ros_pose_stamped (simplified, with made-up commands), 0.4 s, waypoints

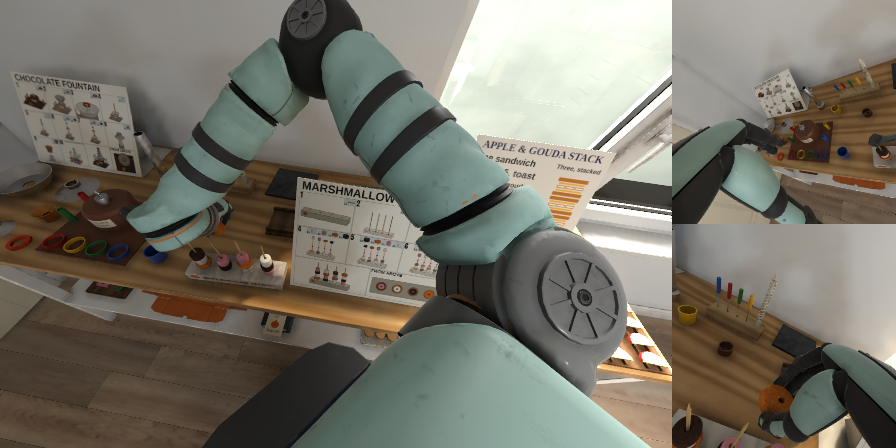R 507 -52 192, 27 18 -95, 55 -83 0, 26, tips 13 19 104, 18 57 105, 3 58 105. L 414 146 519, 0 0 -100, -100 0 0, 81, tips 13 10 103, 18 -89 104, 3 -90 105. Base. Head -39 47. Camera 108 -50 607, 46 -43 -78, -62 -78 7
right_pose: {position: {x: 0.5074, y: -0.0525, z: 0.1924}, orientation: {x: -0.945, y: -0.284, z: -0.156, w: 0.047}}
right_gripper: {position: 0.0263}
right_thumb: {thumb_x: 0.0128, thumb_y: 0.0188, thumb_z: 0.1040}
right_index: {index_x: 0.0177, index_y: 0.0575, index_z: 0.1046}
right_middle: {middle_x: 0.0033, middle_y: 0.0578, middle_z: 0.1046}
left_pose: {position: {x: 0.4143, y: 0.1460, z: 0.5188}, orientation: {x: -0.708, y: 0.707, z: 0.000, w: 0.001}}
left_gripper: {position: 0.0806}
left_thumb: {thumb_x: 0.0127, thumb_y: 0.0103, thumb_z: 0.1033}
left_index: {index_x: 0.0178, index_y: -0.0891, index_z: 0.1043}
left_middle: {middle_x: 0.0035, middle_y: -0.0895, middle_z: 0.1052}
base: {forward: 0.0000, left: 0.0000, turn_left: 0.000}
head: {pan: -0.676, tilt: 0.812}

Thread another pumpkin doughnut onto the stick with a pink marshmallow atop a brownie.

right_pose: {position: {x: 0.5069, y: -0.0282, z: 0.1846}, orientation: {x: -0.943, y: -0.287, z: -0.158, w: 0.049}}
right_gripper: {position: 0.0111}
right_thumb: {thumb_x: 0.0128, thumb_y: 0.0288, thumb_z: 0.1020}
right_index: {index_x: 0.0174, index_y: 0.0522, index_z: 0.1033}
right_middle: {middle_x: 0.0033, middle_y: 0.0540, middle_z: 0.1028}
left_pose: {position: {x: 0.4143, y: 0.1471, z: 0.5187}, orientation: {x: -0.708, y: 0.707, z: 0.000, w: 0.001}}
